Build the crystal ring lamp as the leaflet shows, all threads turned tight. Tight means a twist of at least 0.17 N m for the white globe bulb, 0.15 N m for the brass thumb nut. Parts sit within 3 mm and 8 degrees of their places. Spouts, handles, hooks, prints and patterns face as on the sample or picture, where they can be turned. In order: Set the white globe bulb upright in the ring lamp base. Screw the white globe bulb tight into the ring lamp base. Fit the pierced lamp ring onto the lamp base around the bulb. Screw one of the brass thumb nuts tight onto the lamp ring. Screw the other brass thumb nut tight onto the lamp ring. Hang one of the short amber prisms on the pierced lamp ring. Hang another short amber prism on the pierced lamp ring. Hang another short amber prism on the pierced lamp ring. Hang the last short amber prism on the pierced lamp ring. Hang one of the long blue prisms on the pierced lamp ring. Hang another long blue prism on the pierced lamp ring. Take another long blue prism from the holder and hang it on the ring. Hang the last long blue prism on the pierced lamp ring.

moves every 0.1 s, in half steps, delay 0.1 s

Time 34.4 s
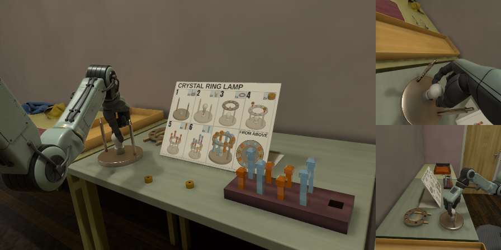C517 R428579487500600500501500600017t503531649i535580650m508554584r486550575e413559382

Rt514507498i490494498
Rt512508498i493492498
Rt506499500i496501500
Rt502497500i498504500
Rt501496500i500505500
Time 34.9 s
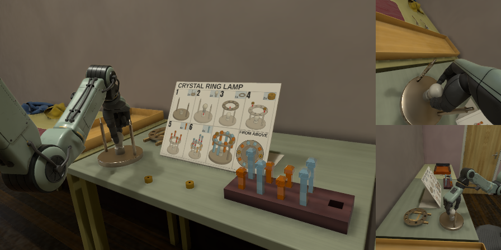C517 R428579487500600500501500600024t518526649i521584650m508554584r486550575e413559382

R500500500t496497500i505503500
Rt486501500i513499500
Rt479507500i520493500
Rt480511499i519489500
Rt489512499i510489500
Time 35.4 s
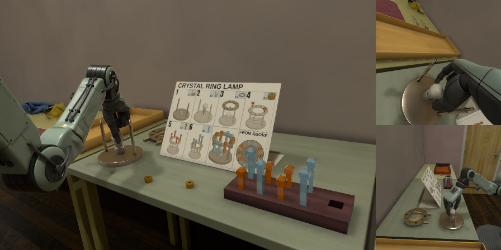C517 R428579487500600500501500600027t506524649i533587650m508554584r486550575e413559382

Rt499511500i501490499
Rt507511500i495490498
Rt508510500i494491498
Rt508505501i494494499
Rt509503501i494495499
